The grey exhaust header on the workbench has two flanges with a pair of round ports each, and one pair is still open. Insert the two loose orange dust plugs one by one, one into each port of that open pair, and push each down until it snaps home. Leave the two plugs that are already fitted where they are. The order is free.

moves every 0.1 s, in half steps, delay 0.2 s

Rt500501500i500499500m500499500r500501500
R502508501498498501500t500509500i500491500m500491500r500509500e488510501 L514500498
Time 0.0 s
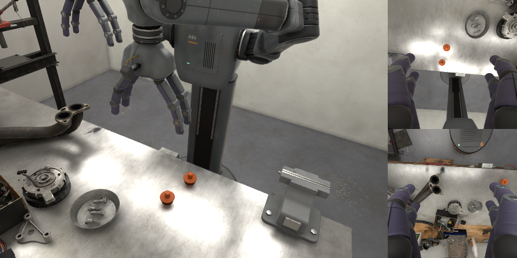C536 R422569463500600500593500462151t522413676i522587676m478587676r478413676e413517568 L481589381500600500407500537151t522588676i522412676m478412676r478588676e573542430

R506520505498496501500t500512500i500488500m500488500r500512500e470526505 L534500494
R509534508494492500500t500511500i500489500m500489500r500511500e464536513 L555500488
R511544509490486501500t500507499i500490499m500490499r500510499e468540524 L573498485
R513554515488478501500t500505500i500489500m500489500r500511500 L583498484
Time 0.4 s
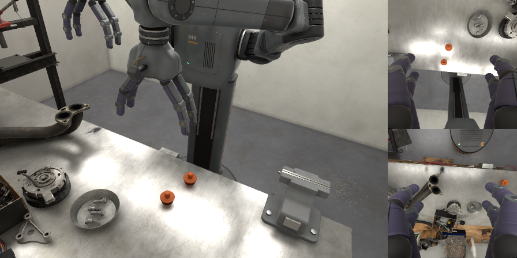C536 R423572463500600499593500464134t522423676i522577676m478577676r478423676e410520568 L486590380500600500407500538151t522588676i522412676m478412676r478588676e576542430

R515562516484474503500t500505500i500489500m500489500r500511500 L585498483
R516566518482472501500t500507500i500488500m500488500r500512500 L583500484
R516566518480470502500t500508500i500489500m500489500r500511500 L581500485
R513566517480470502500t500508500i500489500m500489500r500511500e462590540 L580500483
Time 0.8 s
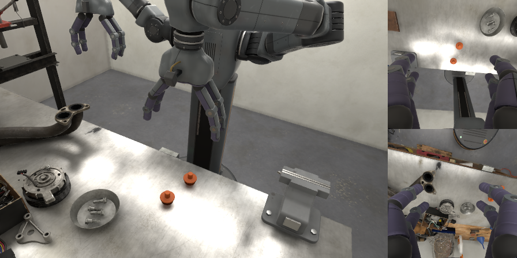C536 R426585466500599488598498481113t522431676i522563676m478563676r478437676e402531575 L504589376500600500407500538151t522588676i522412676m478412676r478588676e591543431

R515562516482472503500t500508500i500488500m500488500r500512500 L578498483
R517554514486476502500t500509500i500488500m500488500r500512500 L569500486e544504514
R513544509490484501500t500509500i500488500m500488500r500512500 L555500488
R510536505494488502500t500509500i500488500m500488500r500512500e477574499 L543500491
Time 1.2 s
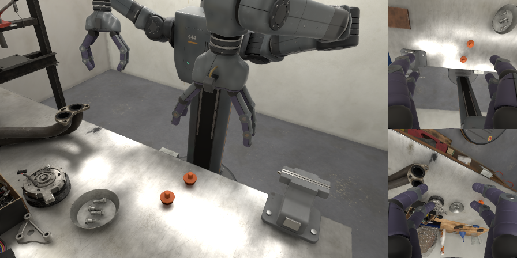C536 R429598469502597475600498501092t522440676i522551676m478551676r478449676e393551584 L519589373500600500407500538151t522588676i522412676m478412676r478588676e604546433

R509532503496490501500t500511500i500488500m500488500r500512500e488548501 L540502493
R512538505496492501500t500512500i500488500m500488500r500512500e503518516 L547500490
R520552505494492502500t500512500i500494500m500494500r500506500e513498521 L565498487
R529560498496492501500t500512500i500494500m500494500r500506500e504496513 L581498485
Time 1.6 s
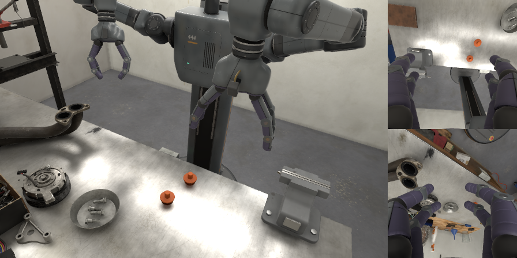C536 R432606470505595469599499512064t522453676i522536676m478536676r478464676e388568585 L530590371500600500407500538151t522588676i522412676m478412676r478588676e611547435

R535560490498496501500t500512500i500496500m500496500r500504500e487518483 L585500483
R535556484t500502499i500496499m500496499r500504499 L578500481
R532546480t500505498i500489497m500489497r500511497 L562500484
R529536479t500501500i500499500m500499500r500501500 L549500488
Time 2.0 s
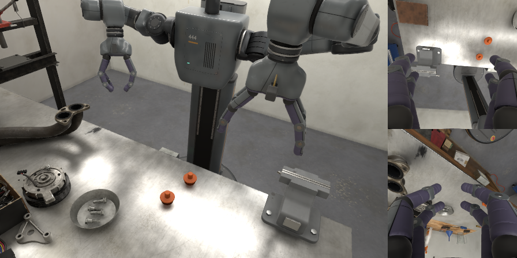C536 R438620469506594466599500517038t522470676i522527676m478527676r478473676e388569586 L548589367499600500407500537151t522588676i522412676m478412676r478588676e620550439

R531530478t500507499i500494498m500494498r500506498e476606426 L541500492
R538528472t500511498i500488496m500488496r500512496e487588414 L534498494
R546524464t500499501i500502501m500502501r500498501 L528498496
R550522458t500497502i500508503m500508503r500492503 L518502497
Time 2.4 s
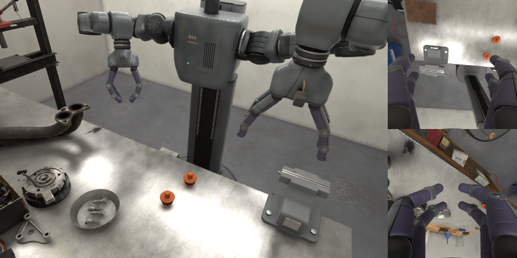C536 R445628464506594466599500517027t522475675i522520674m478520674r478480674e381590571 L558589365500600500407500538151t522588676i522412676m478412676r478588676e625553441

R551518454
R550514452i500505501m500505501
R550508452
R552504451
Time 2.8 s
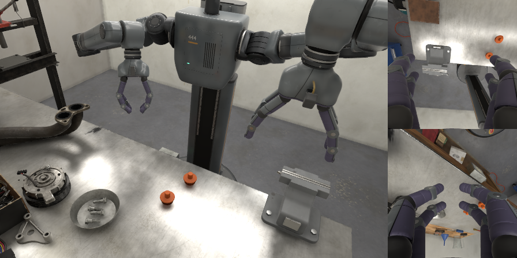C536 R456633454506594467599500517032t522474676i522525676m478525676r478475676e382607549 L562590364500600500407500537151t522588676i522412676m478412676r478588676e627553442

R552502449
R552502449
R552504449
R550504450
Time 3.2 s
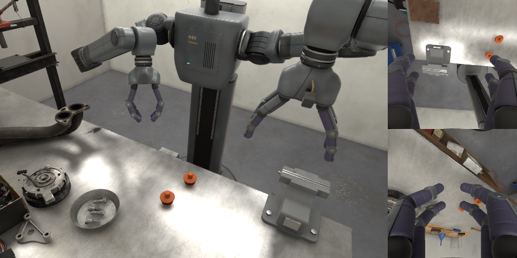C536 R468634443505594467599500517033t522474676i522526676m478526676r478475676e388616527 L562589364500600500407500538151t522588676i522412676m478412676r478588676e627553442

R550502450
R552502449
R552502449e531484441
R550504450e524472447
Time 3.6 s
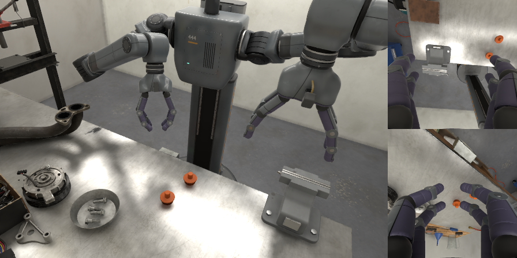C536 R479635431505594467599500517033t522474676i522526676m478526676r478475676e396619511 L561589364500600500407500538151t522588676i522412676m478412676r478588676e627553442

R550504450e531482449
R550506450
R550508450
R550510450
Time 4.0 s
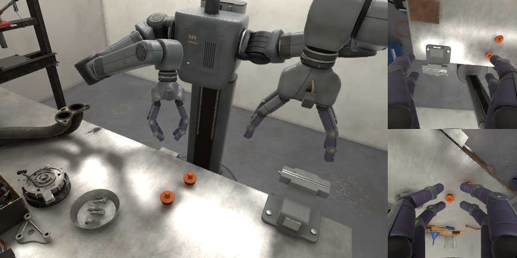C536 R490636420505594467599500517033t522474676i522526676m478526676r478475676e404615497 L561589364500600500407500538151t522588676i522412676m478412676r478588676e627553442

R549514452
R547520453
R547526455
R544536458
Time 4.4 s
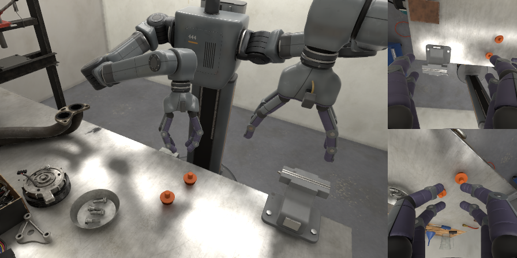C536 R500638410505594467599500517033t522474676i522526676m478526676r478475676e414614487 L561590364500600500407500538151t522588676i522412676m478412676r478588676e627553442

R535544465
R524552474
R513554486
R505550496
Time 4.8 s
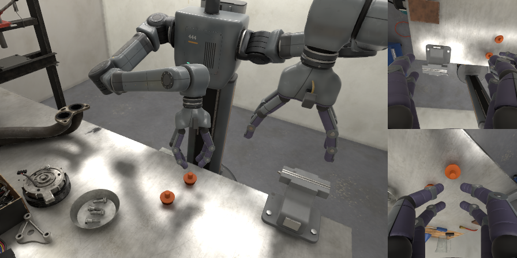C536 R510647400505594467599500517033t522474676i522526676m478526676r478475676e423616481 L562590364500600500407500538151t522588676i522412676m478412676r478588676e627553442

R500540500
R498530501
R498520501
hold
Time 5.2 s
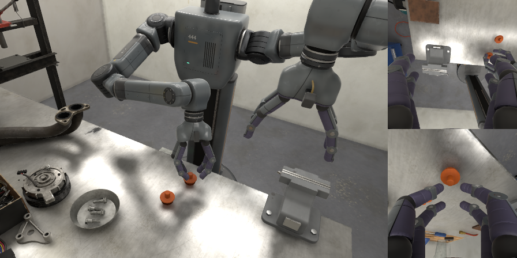C536 R511656399505594467599500517033t522474676i522526676m478526676r478475676e424620482 L561589364500600500407500538151t522588676i522412676m478412676r478588676e627553442

R501502502
hold
hold
R496506501
R494512500t500505500i500496500m500496500r500505500
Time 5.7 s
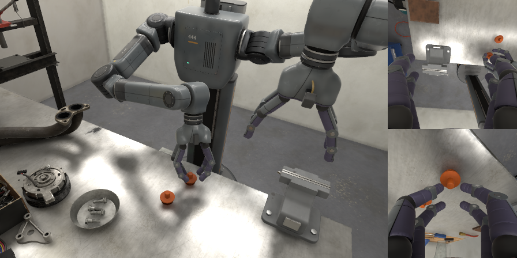C536 R511659399506594466599500517033t522474676i522526676m478526676r478475676e424621483 L561589364500600500407500538151t522588676i522412676m478412676r478588676e627553442

R494512500t500513500i500488500m500488500r500512500
R498510501t500504498i500494498m500494498r500506498
Rt500502500i500498500m500498500r500503500
Rt500501500i500499500m500499500r500501500
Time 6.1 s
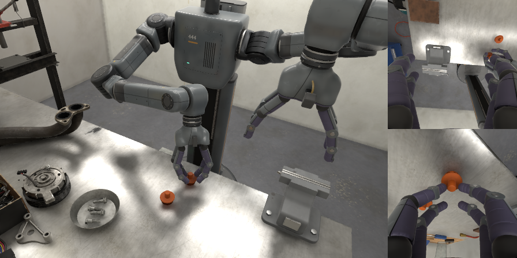C536 R510661399506594466599500517023t522480676i522522676m478522676r478479676e423621484 L561589364500600500407500538151t522588676i522412676m478412676r478588676e627553442

Rt500509498i500490497m500490497r500510497
Rt500514495i500481493m500481493r500519493
Rt500499500i500500501m500500501r500499500
Rt500505498i500492497m500499500r500501500
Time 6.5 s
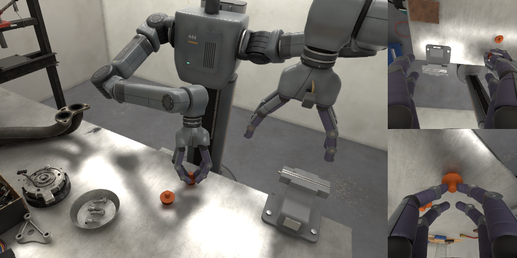C536 R510662399506594466599500517015t522484676i522517675m478516675r478485675e423622484 L562589364500600500407500538151t522588676i522412676m478412676r478588676e627553442

Rt500511495i500484493m500492496r500508496
Rt500516493i500478490m500484492r500516492
R498496501t500515494m500487494
R494476502r500513494
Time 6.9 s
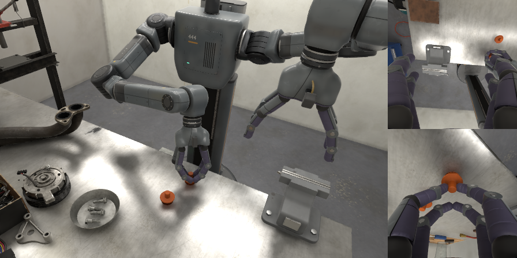C536 R510662399506594466599500517013t522484675i522516675m478508672r478493672e423622484 L561589364500600500407500538151t522588676i522412676m478412676r478588676e627553442

R487454506
R469438513
R444432523500502500500
R424438526500504500500
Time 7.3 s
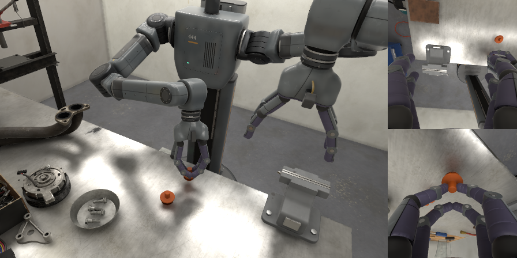C536 R509657400506594466599500517012t522485675i522516675m478508672r478493672e422620484 L561590364500600500407500538151t522588676i522412676m478412676r478588676e627553442

R411450530500506500500
R405460532502510499500
R403466531502514499500
R401472531502518501500
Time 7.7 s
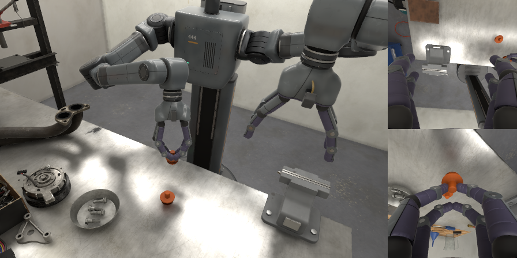C536 R491642406505594465599500513012t522485675i522516675m478508672r478493672e411616490 L561589364500600500407500538151t522588676i522412676m478412676r478588676e627553442

R399474534502522501500
R400472536500524500500
R401472540500526500500
R404472543502528501500
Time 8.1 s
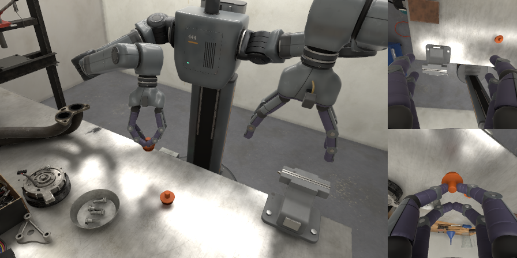C536 R469636413500594466600500499012t522485675i522516675m478508672r478493672e399613503 L562590364500600500407500538151t522588676i522412676m478412676r478588676e627553442

R405474545502528501500
R406474549500526500500
R410472554500526500500
R411472558502528501500
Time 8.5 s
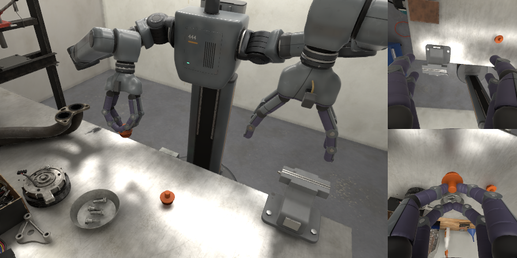C536 R447630423493594466598500478012t522485675i522516675m478508672r478493672e389609517 L561590364500600500407500538151t522588676i522412676m478412676r478588676e627553442

R413472559502528501500
R416472560502524499500
R416474562502522499500
R417476564501518502500
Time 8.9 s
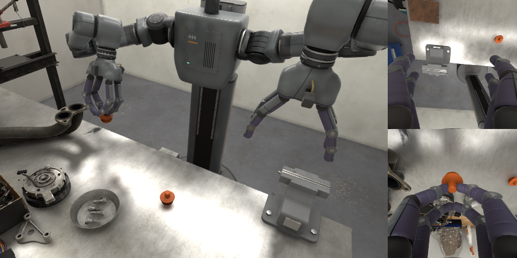C536 R428624436486594468591500459012t522485675i522516675m478508672r478493672e383604535 L561589364500600500407500538151t522588676i522412676m478412676r478588676e627553442

R417476564501514502500
R417480564502512499500
R417486564502508499500
R425498556500504500500
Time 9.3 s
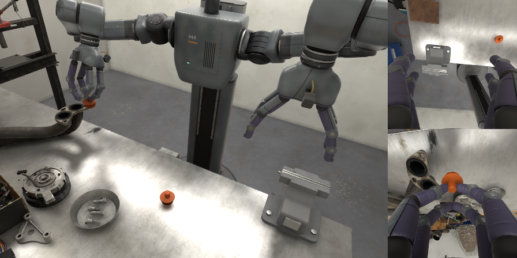C536 R409618450482594470585500448012t522485675i522516675m478508672r478493672e380595557 L561589364500600500407500538151t522588676i522412676m478412676r478588676e627553442

R436510546500502500500
R455518530
R472522517
R485514506
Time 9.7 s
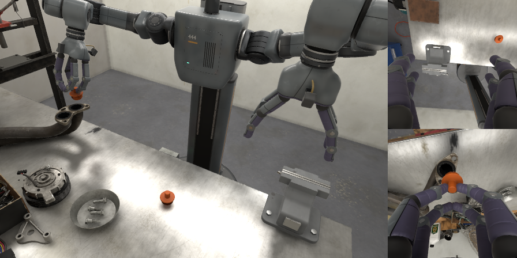C536 R394619461481594471584500445012t522485675i522516675m478508672r478493672e384578580 L561589364500600500407500538151t522588676i522412676m478412676r478588676e627553442

R496506501
R500500500
hold
R500502500
R499512498
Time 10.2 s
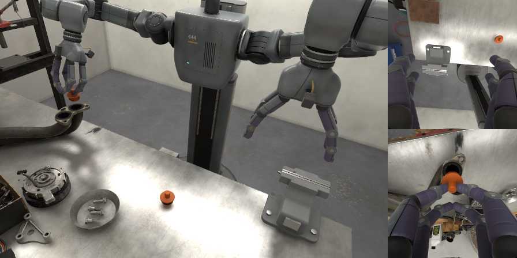C536 R391621462482594471584500445012t522485675i522516675m478508672r478493672e387574585 L561589364500600500407500538151t522588676i522412676m478412676r478588676e627553442

R499526496
R499532498
R499532498
R500530500
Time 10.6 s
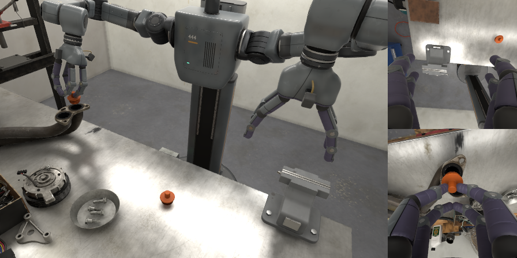C536 R391625462482594471584500445012t522485675i522516675m478508672r478493672e387574585 L561589364500600500407500538151t522588676i522412676m478412676r478588676e627553442

R502530499
R501530502
R500528500
R500530500
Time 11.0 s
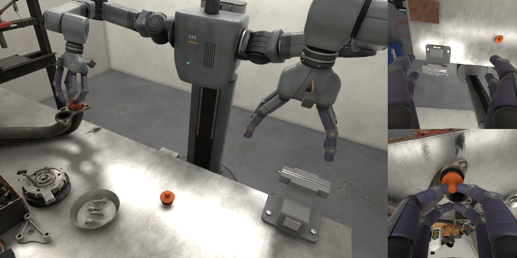C536 R391632462481594471584500445012t522485675i522516675m478508672r478493672e387574585 L561589364500600500407500538151t522588676i522412676m478412676r478588676e627553442

R499530498
R499534496
R497538497
R497540497
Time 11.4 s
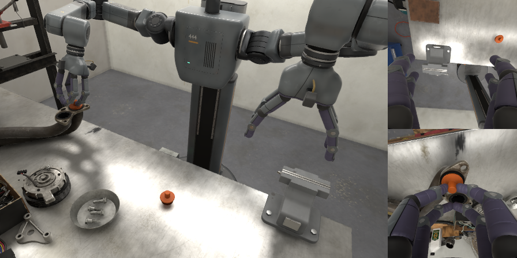C536 R391634462481594471584500445012t522485675i522516674m478508672r478493672e387573586 L562589365500600500407500538151t522588676i522412676m478412676r478588676e627553442

R497540497
R497536497
hold
hold
R497526497
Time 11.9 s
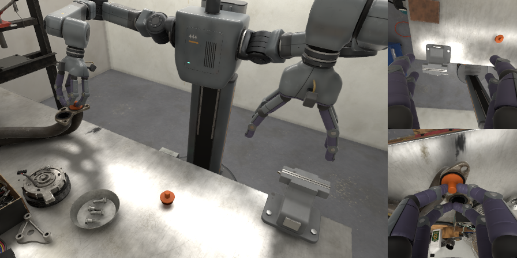C536 R391635462481594472584500445012t522485674i522516674m478508672r478493672e387574585 L562589365500600500407500538151t522588676i522412676m478412676r478588676e627553442

R499516498
R500506500
R500498500
R500494500
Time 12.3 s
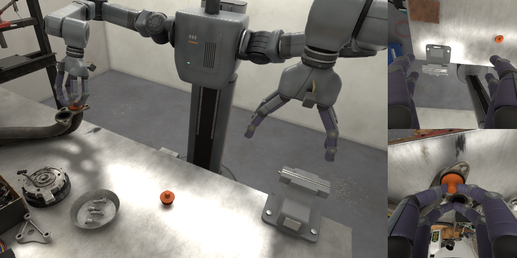C536 R391635462482594472584500445012t522485675i522516674m478508672r478493672e386574585 L562590364500600500407500537151t522588676i522412676m478412676r478588676e627553442

R500492500
hold
hold
hold
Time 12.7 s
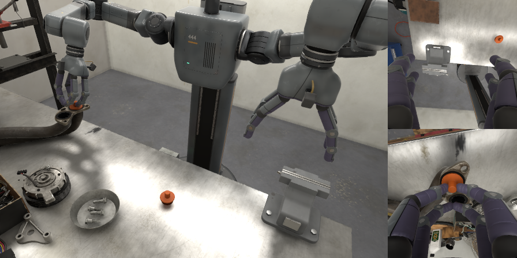C536 R391634462482594472584500445012t522485675i522516675m478508672r478493672e387574586 L561589364500600500407500538151t522588676i522412676m478412676r478588676e627553442

R500498500t500507497i500489496m500494497r500506497
R500500500t499500500i500499500m500499500r500501500
Rt500498500i500501500m500501500r500499500
Rt500498500i500503500m500503500r500497500
R500498500t500497500i500503500m500504500r500496500e498512501
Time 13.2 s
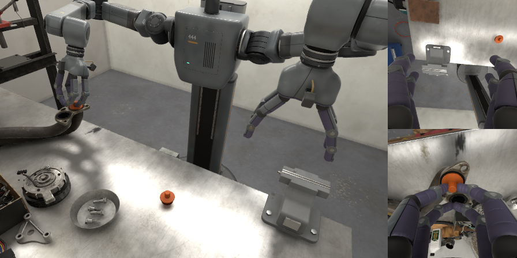C536 R391634462481594471584500445013t522485675i522517675m478508672r478493672e387573586 L561589364500600500407500538151t522588676i522412676m478412676r478588676e627553442

R500494500t500493500i500508500m500510501r500489501e498512501
R500474500t500493500m500512502r500487502e499504496
R504454499t500495500i500504500m500511502r500489502
R516434489m500507502r500493502
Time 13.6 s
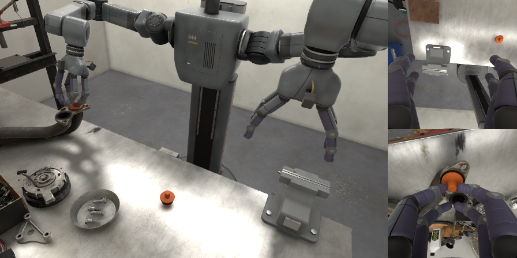C536 R391633462481594471584500445023t522479676i522521675m478513673r478487673e387575586 L561590364500600500407500537151t522588676i522412676m478412676r478588676e627553442

R530428474t500499500r500496501
R548456459m500502501r500497501
R565490443r500498501e469574396
R574512434501496502500e479568387
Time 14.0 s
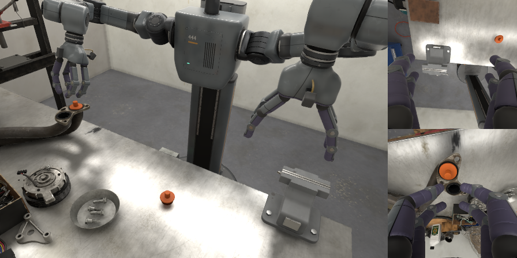C536 R394620460482594471584500446032t522475676i522526676m478524675r478476675e384579580 L562589364500600500407500538151t522588676i522412676m478412676r478588676e627553442

R580516431501492502500m500501500e490558382
R582520432500490500500
R580518433500486500500
R581520435500482500500
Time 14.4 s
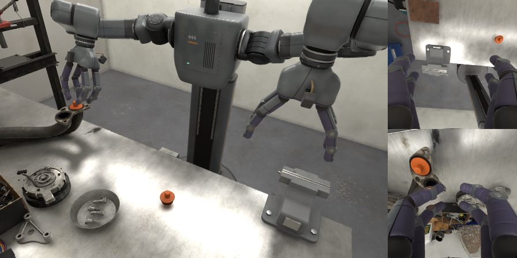C536 R409621446482594471585500448032t522474676i522526676m478525676r478474676e380594556 L561590364500600500407500538151t522588676i522412676m478412676r478588676e627553442

R580520433498480501500
R582520432498478501500
R582518432498476499500
R583520434499474498500
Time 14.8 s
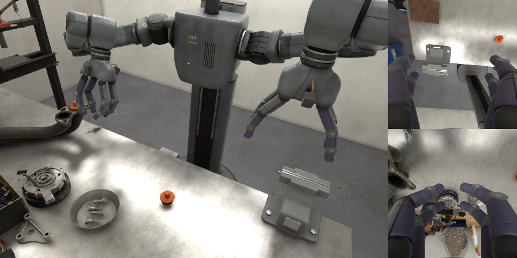C536 R425624433485594470590500457032t522474676i522526676m478526676r478474676e383603533 L561589364500600500407500538151t522588676i522412676m478412676r478588676e627553442

R581520435498474501500
R580518433498476501500
R580518433498476499500
R582518432498476499500
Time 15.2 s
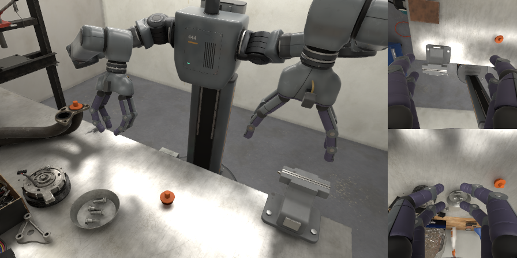C536 R446629416492594467597501477032t522474676i522526676m478526676r478474676e390608514 L561589364500600500407500538151t522588676i522412676m478412676r478588676e627553442

R581520435498476499500
R581520435498480499500
R579518435498484501500
R578518433498488501500
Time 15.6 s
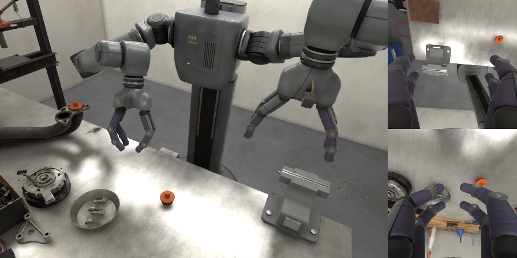C536 R464634401498594466600500495032t522474676i522526676m478526676r478474676e401610498 L561589364500600500407500538151t522588676i522412676m478412676r478588676e627553442

R578522433498490499500
R572538439
R558558450498498499500
R538572466
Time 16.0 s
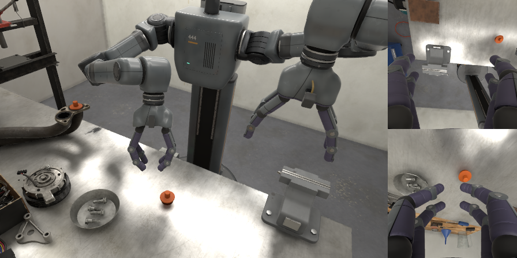C536 R482638386501594466600501505032t522474676i522526676m478526676r478474676e415609484 L561589364500600500407500538151t522588676i522412676m478412676r478588676e627553442

R518574482
R504562493
R499546498499500498500
R500526500
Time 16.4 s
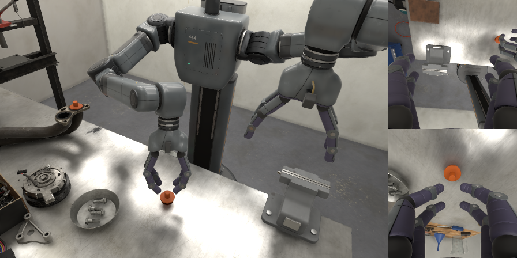C536 R492652378501594466600501506032t522474676i522526676m478526676r478474676e423613480 L562590364500600500407500538151t522588676i522412676m478412676r478588676e627553442

hold
hold
hold
R498508501
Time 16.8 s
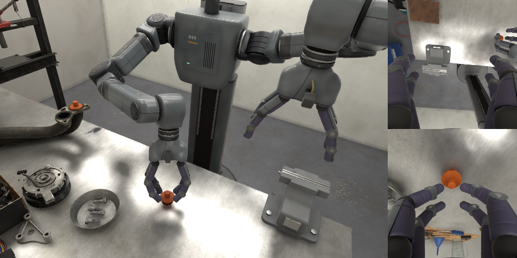C536 R492659378502594466600500506032t522474676i522526676m478526676r478474676e424616481 L561589364500600500407500538151t522588676i522412676m478412676r478588676e627553442

R498514501t500504500i500497500m500497500r500504500
R498514501t500512500i500489500m500489500r500512500
R498510501i500489500m500489500
Rt500502499i500497499m500496499r500504499
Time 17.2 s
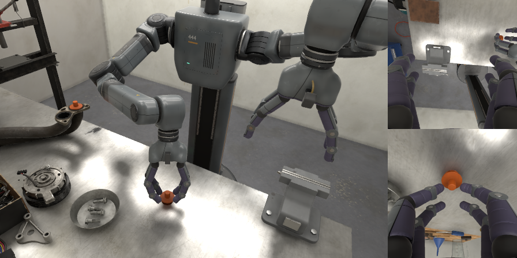C536 R492660378502594466600500506032t522474676i522525676m478526676r478474676e423616481 L561589364500600500407500538151t522588676i522412676m478412676r478588676e627553442

Rt500506497i500490496m500491496r500510496
Rt500512495i500482493m500484493r500517493
Rt500515494i500479491m500481492r500519491
Rm500488495r500512494
